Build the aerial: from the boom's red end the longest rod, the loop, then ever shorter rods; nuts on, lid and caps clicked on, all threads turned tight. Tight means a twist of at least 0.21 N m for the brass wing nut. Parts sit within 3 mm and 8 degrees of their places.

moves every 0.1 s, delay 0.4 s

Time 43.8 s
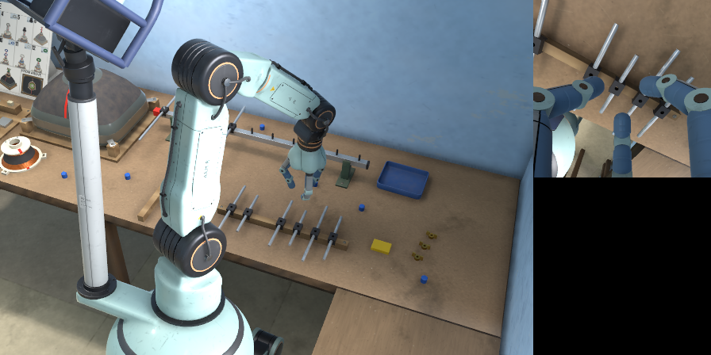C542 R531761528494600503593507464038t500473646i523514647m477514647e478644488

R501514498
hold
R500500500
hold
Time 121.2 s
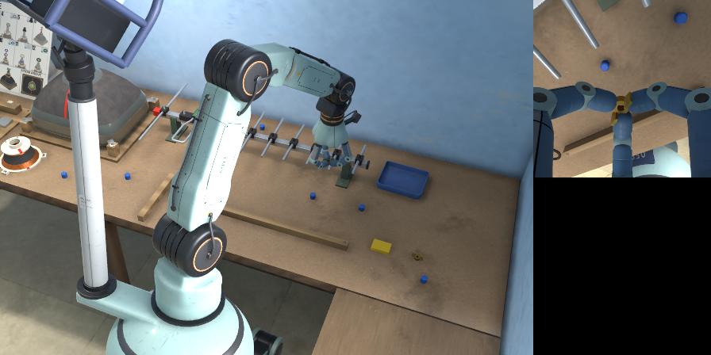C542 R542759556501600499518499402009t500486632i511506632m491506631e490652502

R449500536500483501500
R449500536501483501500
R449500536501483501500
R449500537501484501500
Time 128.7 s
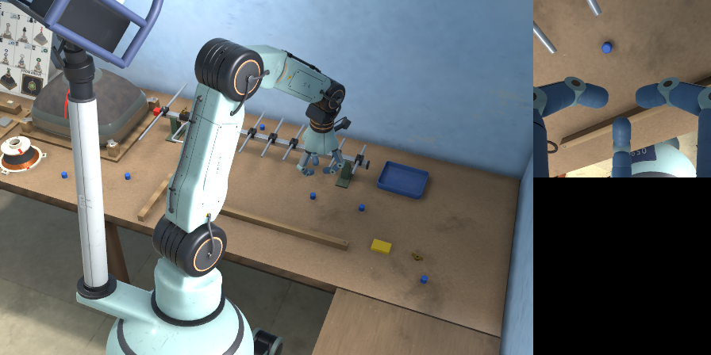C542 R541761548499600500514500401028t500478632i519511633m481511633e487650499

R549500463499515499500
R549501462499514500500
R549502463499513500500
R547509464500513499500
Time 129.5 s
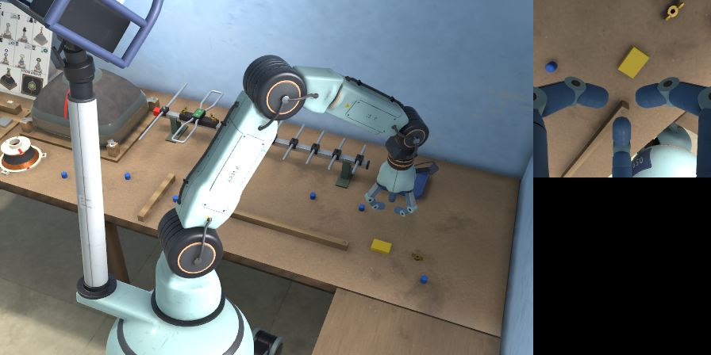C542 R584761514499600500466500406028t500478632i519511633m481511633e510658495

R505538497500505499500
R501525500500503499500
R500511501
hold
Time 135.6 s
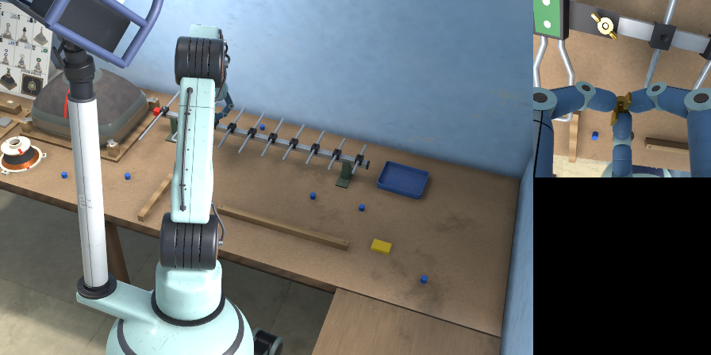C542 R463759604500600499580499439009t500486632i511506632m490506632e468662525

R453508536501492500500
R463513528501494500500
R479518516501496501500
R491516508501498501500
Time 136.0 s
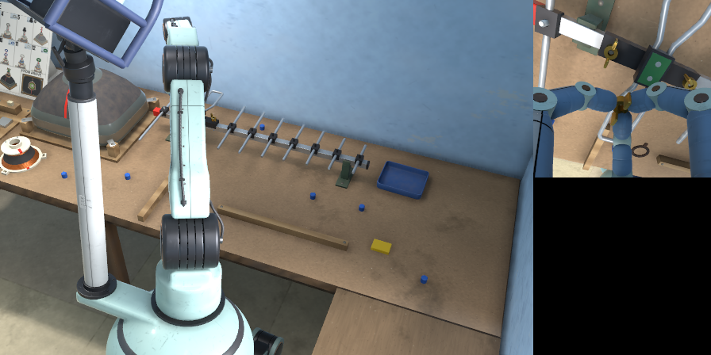C542 R439759622500600499590499456009t500486632i511506632m490506632e455681542

R497507503
Rt500506496m504495496
hold
R501500500
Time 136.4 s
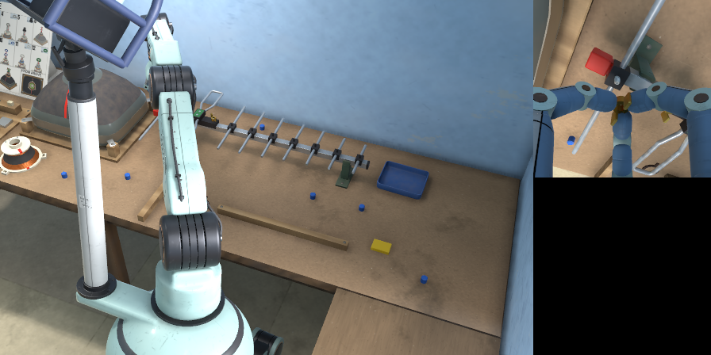C542 R425766632500600499593499463009t500486632i511506632m490506632e447696549

hold
hold
R500502500i496495497m503497498
R500505500t500505497i497496498m502498499
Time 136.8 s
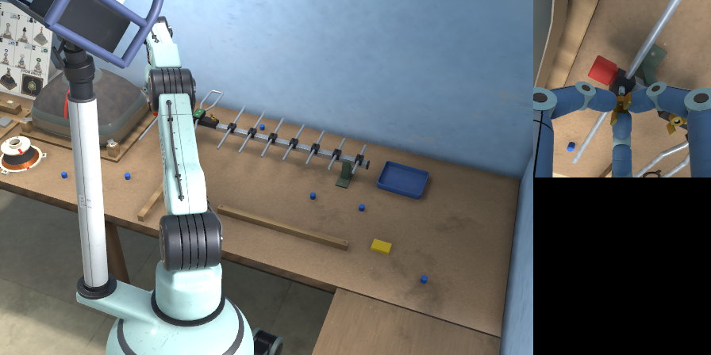C542 R425767633500600500593500463009t500486632i511506632m490505632e447696549

R500506500
R500506500m502497498
R500506500
R500505501
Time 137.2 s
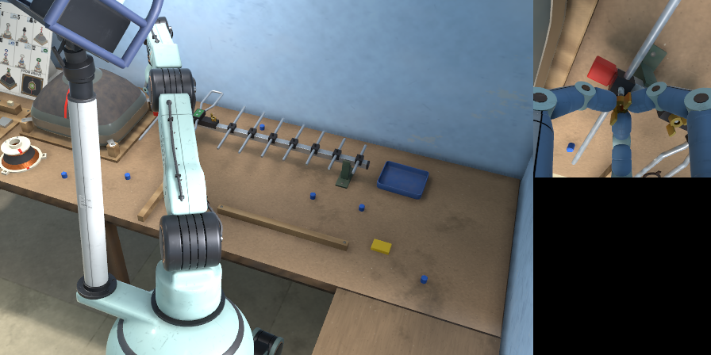C542 R425768633500600500593500463010t500486632i511506632m490506632e447696549

R500505500
R500505500
R500503500t500506496i496495496m503496497
hold
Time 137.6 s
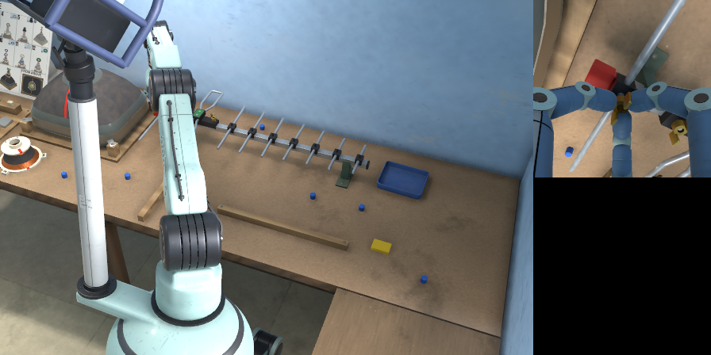C542 R425770633500600500593500463010t500486632i511506632m490506632e447696549

R500502500i495495496m504496497
Ri495494496m504495497
Ri495495496m504496497
Rt500503499i498498499m502498499
Rt500499500i500501500m499500500
R500501500t500497500i502501500m498501500
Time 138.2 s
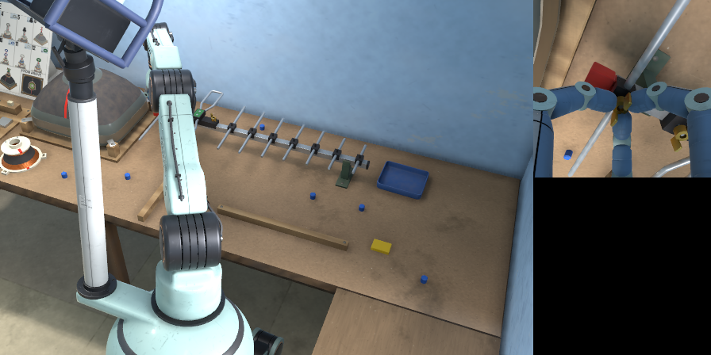C542 R425772633500600500593500463010t500485632i511506632m490506632e447697550

Rt500495500i504502500m496502500
Rt500492500i508504500m491505500
Rt500494501i508504501
Rt500498500i505503501m494503501
Rm498501501
Rt500501500
R500499500
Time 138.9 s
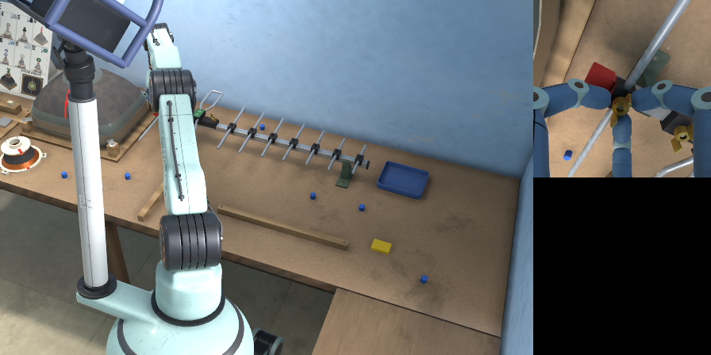C542 R425772633500600500593500463025t500478632i517510632m483510632e447697550

R500491500
R500481500
R500475500
R500474500
R500482500
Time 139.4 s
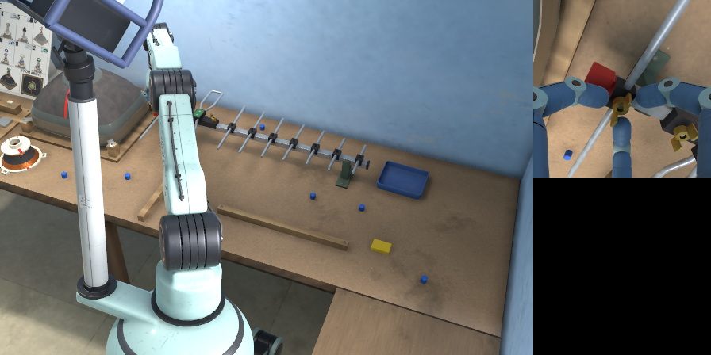C542 R425771633500600500593500463028t500478633i519511633m481511632e447697550

R500493500
hold
hold
Rt500499501i500500501m499501501
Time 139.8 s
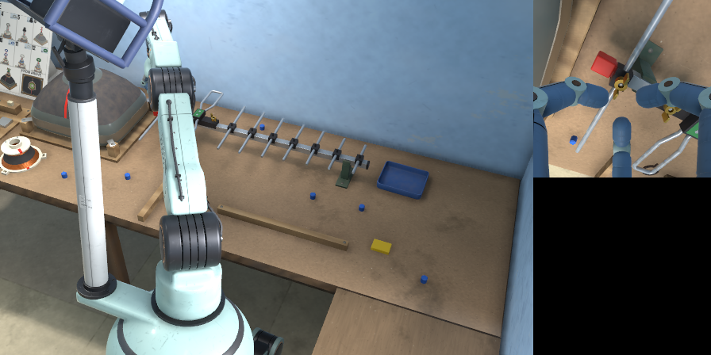C542 R425760633500600500593500463028t500478633i519511633m481511632e447695549

Rt500490508i508505508m492505508
Rt500470515i526515515m474515515
Rt500457514i542525514m458525514
Rt500455506i542524506m458524506
Rt500467500m472516500
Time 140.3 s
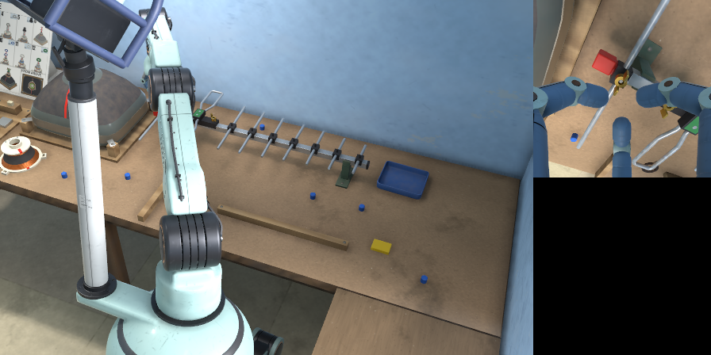C542 R425760633500600500593500463032t500476635i521512635m479512635e447695549

Rt500481497i514508497m486508497
Rt500492498
hold
R500500501500494500500t500508501i493496500m507496500
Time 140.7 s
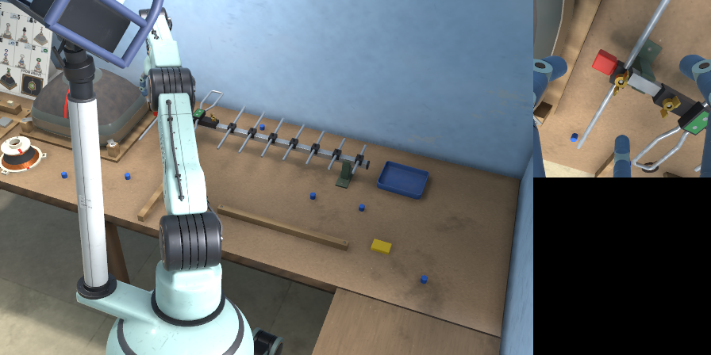C542 R425760633500600500593500463126t500430649i562536649m438536649e447695549

R500499503502479500500t500515500i490494500m511494500
R501499506504466500500t500513500i490494500m510494500
R501498507505461500500t500508499i491495499m509495499
R501499507506461499500t500505500i491495500m510494500
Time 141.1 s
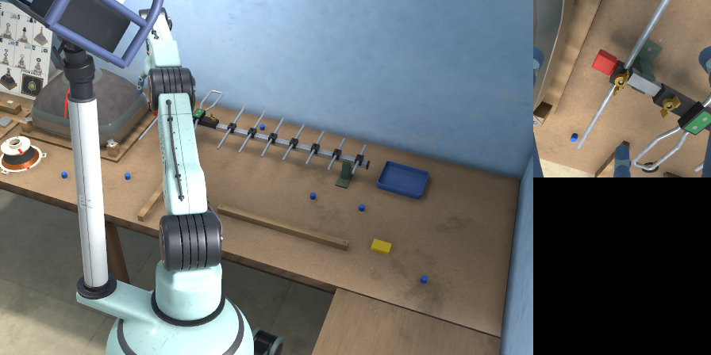C542 R425760633500600500594500467142t500419647i569540647m431540647e447696549

R501499507506460498500t500504500i492495500m504498500
R500499507505461497500t500505500i496498500m505497500
R500499507505461497500t500507500i497498500
R501499507506461496500t500499500i495497500m506496500
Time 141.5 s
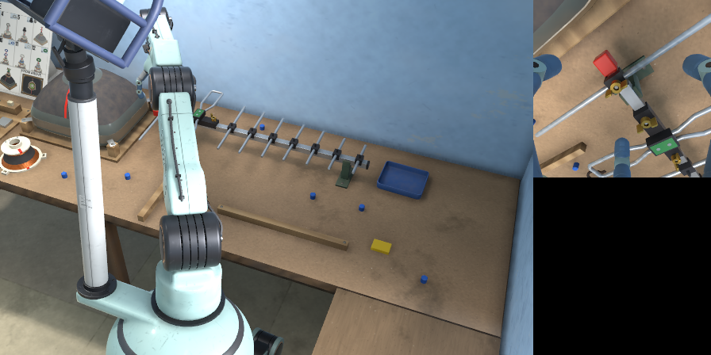C542 R425760636499600505599500515116t500433647i557533647m443533647e447694548

R501499507506460496500i499500500m501499500
R501498507506461495500t500498500i499500500m501499500
R501499507506461494500t500506500i495497500m505497500
R501499507506461493500t500503500i500499500m500501500
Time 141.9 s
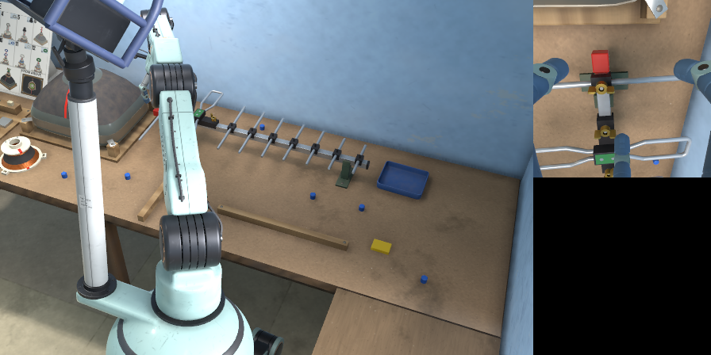C542 R425759639498599512573493568103t500440647i551530647m449529647e448692547

R501499507506461493500t500504500i501501500m498501500
R501499506506466493500i503502500m497502500
R500499503504481496500
R500499501501494499500
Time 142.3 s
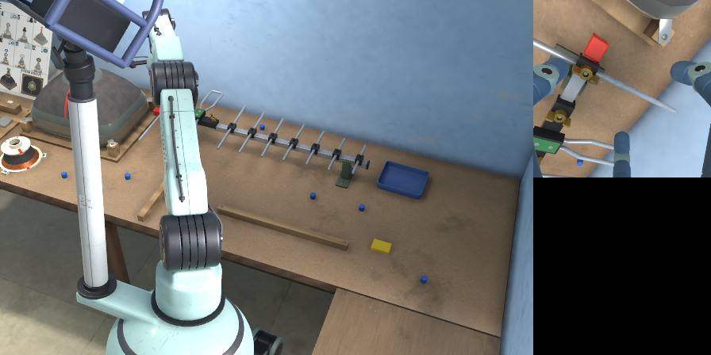C542 R426759643496598520514481597096t500441647i547527647m453527647e449689546

R500500500
hold
R500502500
R500507500
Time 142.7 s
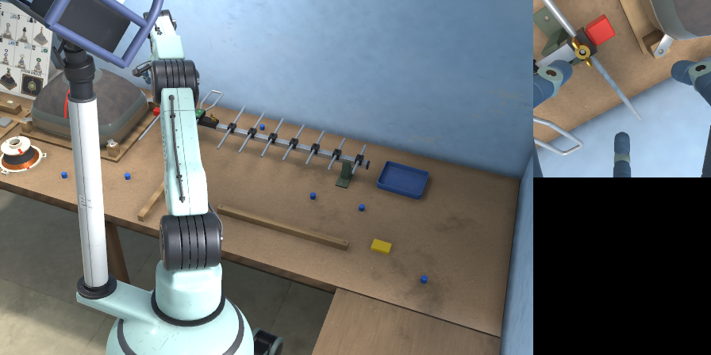C542 R426758644495597524481476595099t500442647i550529647m450529647e450688546

R501512501
R501511501
R498508499
R490504495
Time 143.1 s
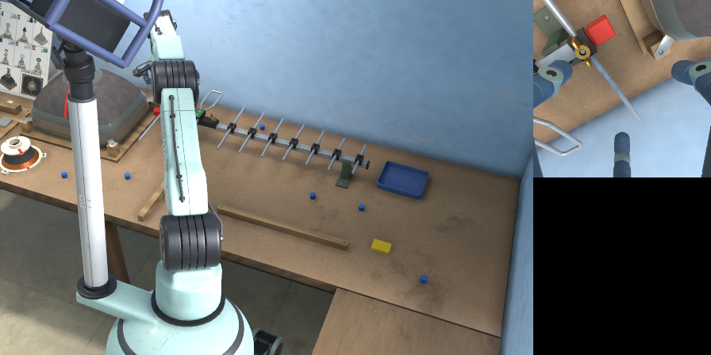C542 R426760644495597523481476595099t500442647i550529647m450529647e450688546

R483501495
R482500501
R484500510
R490501518
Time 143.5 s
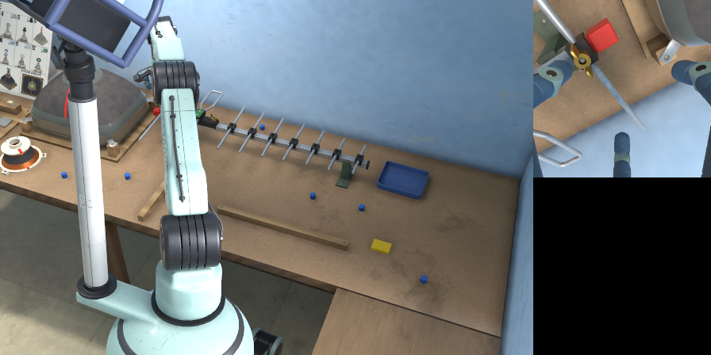C542 R425764644495597523481476595099t500442647i550529647m450529647e450689546

R499501520t500503500
R511501516
R518500509t500505500
R520500499
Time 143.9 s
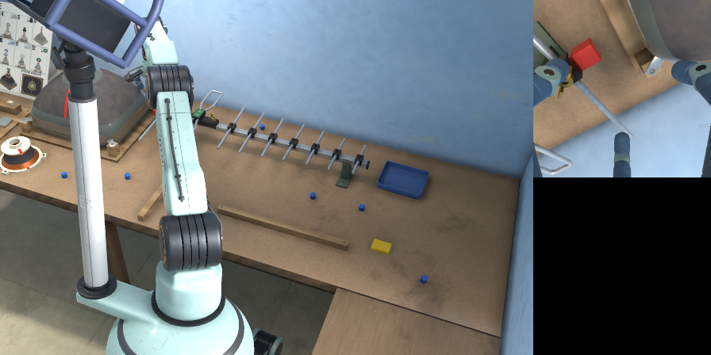C542 R418763646495597523481476595101t500439647i550529647m450529647e446693547

R517500490t500502500
R510500483
R500501481t500497500
R490501484t500495500
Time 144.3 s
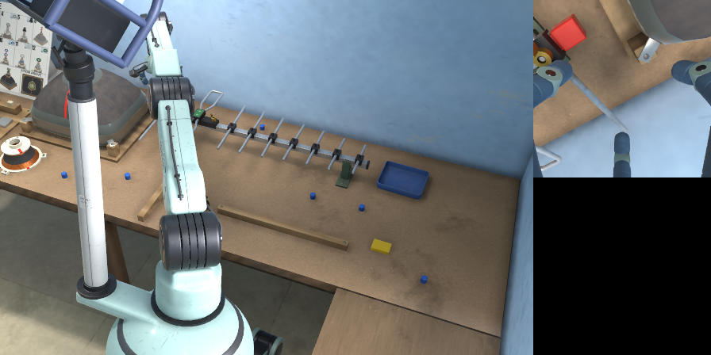C542 R424764651495597523481476595097t500445647i550529647m450529647e447701551

R483501491t500494500
R481500501t500494500
R482500511
R491500518
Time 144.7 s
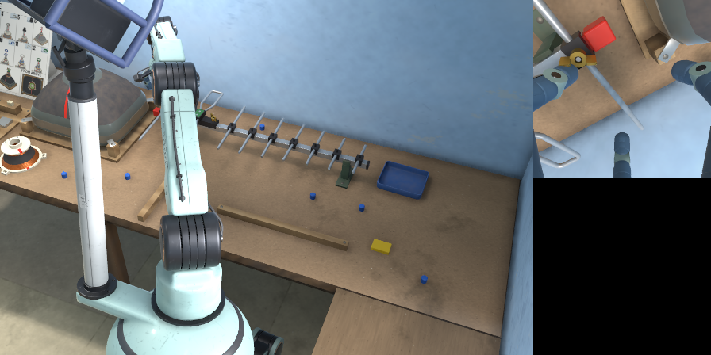C542 R425764645495597524481476595096t500447647i550529647m450529647e450690547

R501501520t500502500
R511501516t500505500
R518501509t500506500
R523501500t500506500
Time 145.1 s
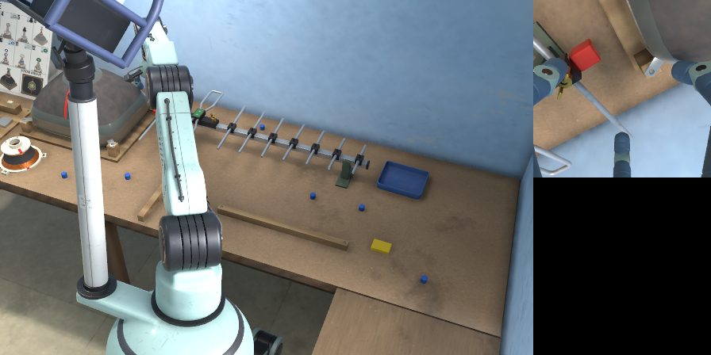C542 R418764646495597523480476595102t500437646i550529647m450529647e446693547

R518500490
R508500483
R498500481t500497500
R489500484
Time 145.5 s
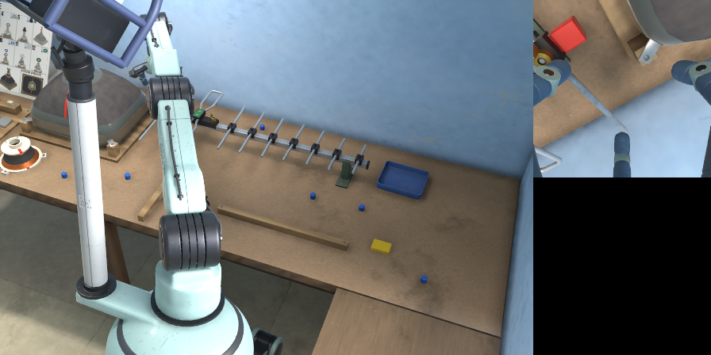C542 R424764651495597523482476595098t500444646i550529647m450529647e447701551

R483500492t500494500
R481500503
R483501511t500497500
R492501518
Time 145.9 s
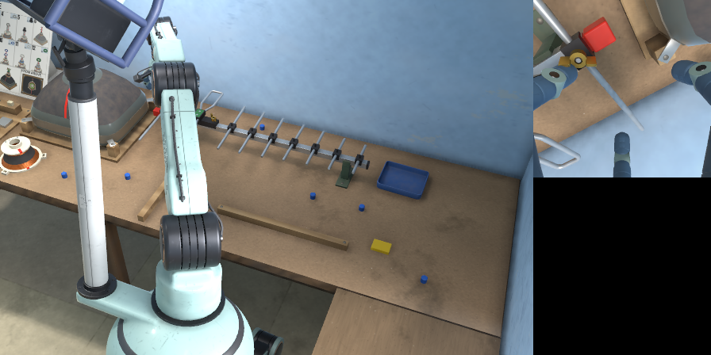C542 R424764644495597524481476595097t500446646i550529647m450529647e449689546

R502500519
R511500515t500505501
R519501509t500506501
R523501500t500506501
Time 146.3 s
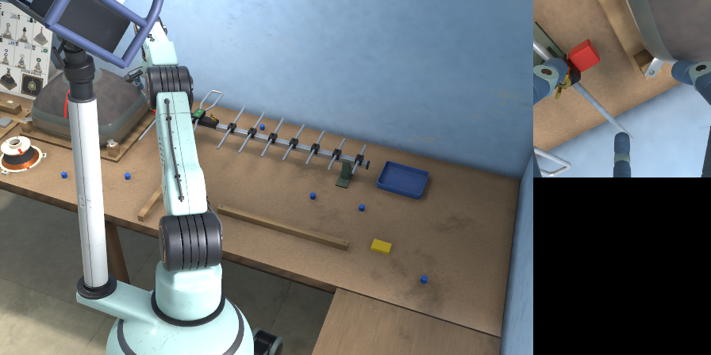C542 R418764646495597523480476595102t500437646i550529647m450529647e446693548

R517500490t500503500
R508500482
R498500480t500498500
R488500485t500495500
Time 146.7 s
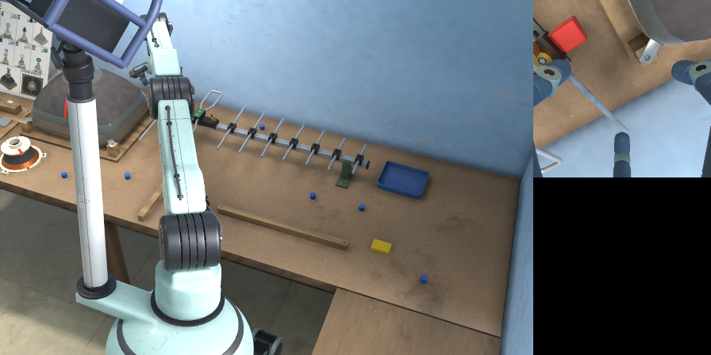C542 R423764651495597523482476595099t500443647i550529647m450529647e446704552

R482500493t500494500
R481500503
R483500512t500497500
R492501519
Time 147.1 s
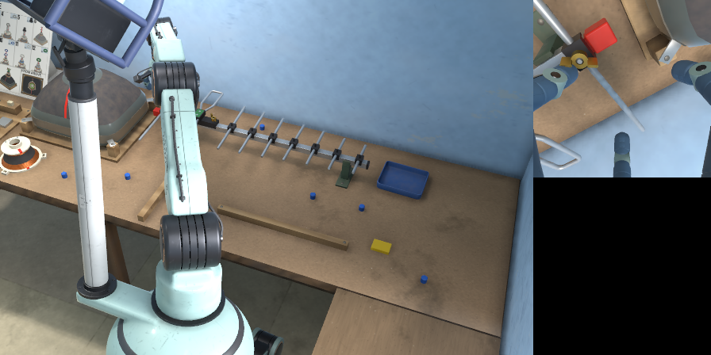C542 R424764644495597524481476595097t500446647i550529647m450529647e449689546

R503501519t500503500
R513501515t500505500
R519501508t500506500
R522501498t500505500
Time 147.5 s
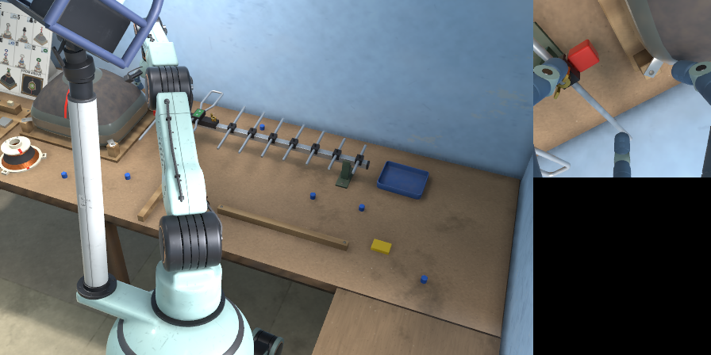C542 R418764646495597523480476595102t500437647i550529647m450529647e446694548

R517500489
R507499482
R497500481t500497500
R487500486t500495500
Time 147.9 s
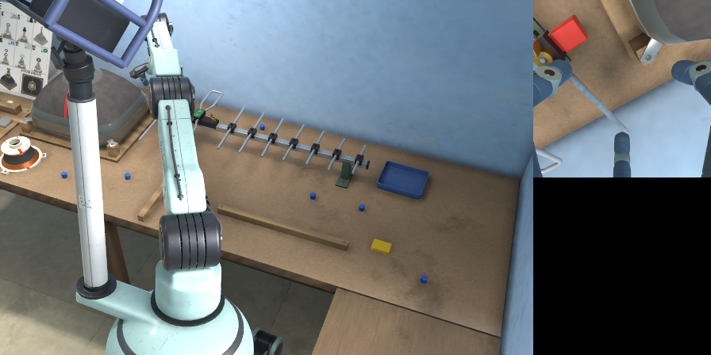C542 R423765651495597523482476595099t500443647i550529647m450529647e446704552

R485500492t500494500
R494500497
R501500500t500496500
R502500503
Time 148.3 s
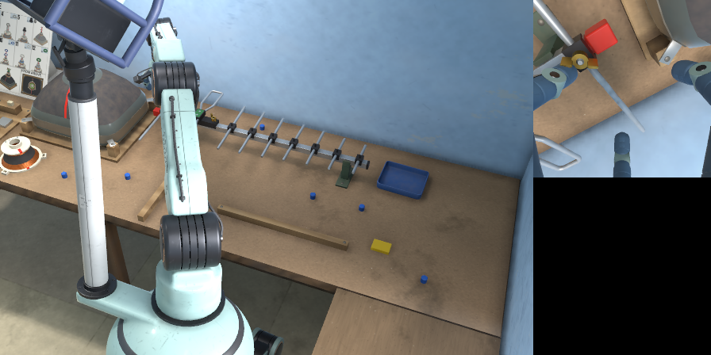C542 R425764644495597524481476595097t500446647i550529647m450529647e450690547

R500501503
R499501502t500501500
Rt500502500
hold
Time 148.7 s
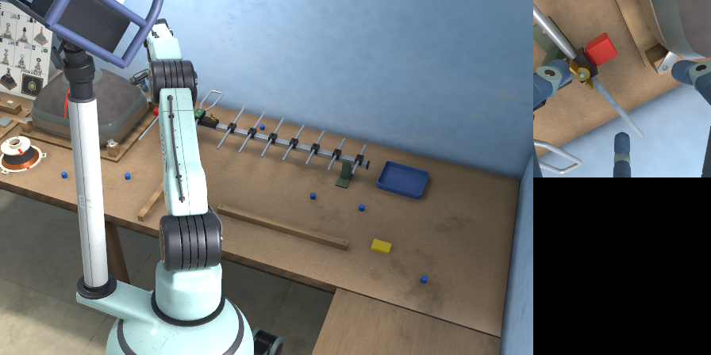C542 R423765643495597524480476595100t500441647i550529647m450529647e449688545

Rt500503500
R501500500500503500500
R504500501500512500500t500503500
R506500502500520500500t500503500
R507500502500523500500
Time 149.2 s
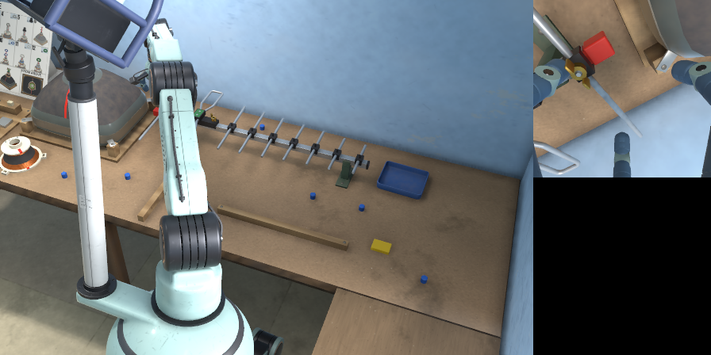C542 R423765644495597523481476595101t500440647i550529647m450529647e449689546

R507500501500524500500t500504500
R507500499500524500500
R507500499500524500500t500505501
R507500499500525500500t500506501
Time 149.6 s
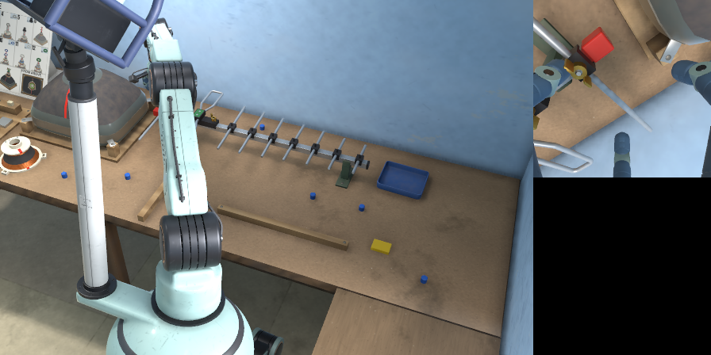C542 R425765644500597524500476597100t500440646i550529647m450529647e448690546

R507500498500525500500
R507500497501524500500t500507500
R506500497501524500500
R506500497500524500500t500507500
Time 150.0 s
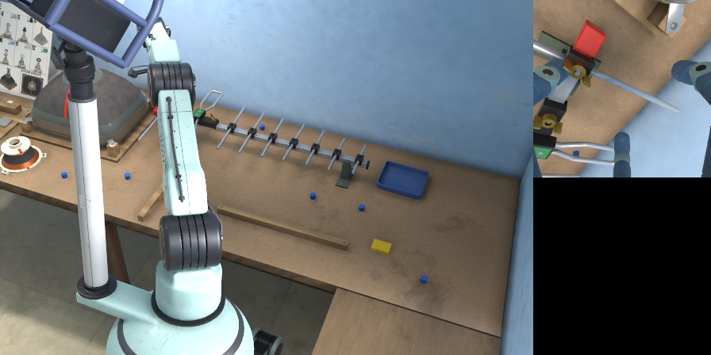C542 R429765643508597522530476592101t500440646i550529647m450529647e447691547

R505500496500525500500t500507500
R505500496500525500500t500508500
R505500496501525500500
R504500496501526500500t500508500
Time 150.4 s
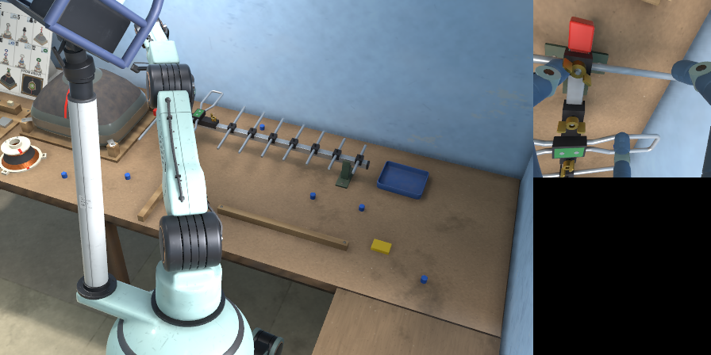C542 R432765641515597519560476576101t500440647i550529647m450529647e447692547

R503500496501526500500
R503500496501525500500t500508500
R503500496501526500500t500508500
R502500496501526500500
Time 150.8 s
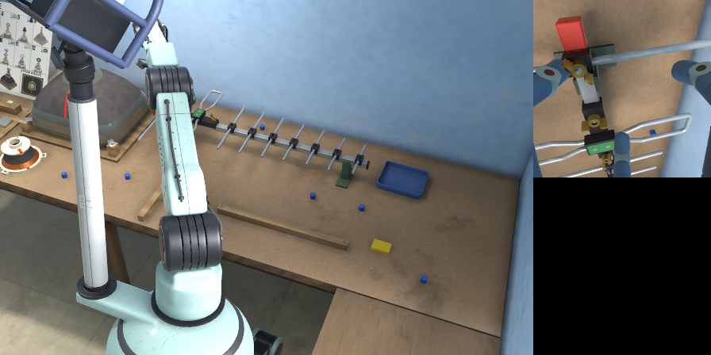C542 R434765638521597512583476551100t500441647i550529647m450529647e446694548

R502500497501526500500t500508500
R502500497501527500500
R502499498501525500500
R503499501501516500500
